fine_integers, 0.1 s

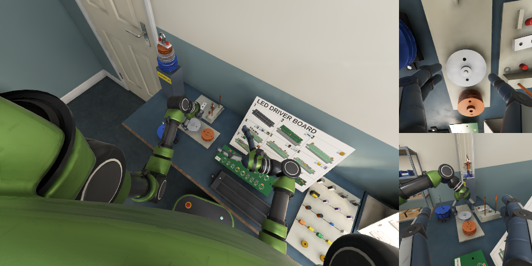R 418 -12 221, 53 85 0, 85 -53 0, 126, tips 0 -75 146, 12 74 147, -12 74 147. L 532 215 54, 0 0 -100, 85 -52 0, 86, tips 0 52 146, 12 -51 147, -12 -51 147. Camera 92 21 848, 43 15 -89, 33 -94 0
41764,-1184,22084,-16070,-8913,-16078,12610,0,-7492,14556,1152,7369,14671,-1151,7369,14672,53161,21464,5431,-27385,-15353,-22,8564,0,5169,14563,1151,-5092,14672,-1152,-5116,14659

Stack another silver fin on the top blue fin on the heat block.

41776,-1184,22082,-16069,-8910,-16077,12610,0,-7483,14560,1152,7361,14675,-1152,7360,14675,53153,21443,4161,-27388,-15346,-23,7747,0,4669,14563,1151,-4592,14672,-1152,-4616,14659
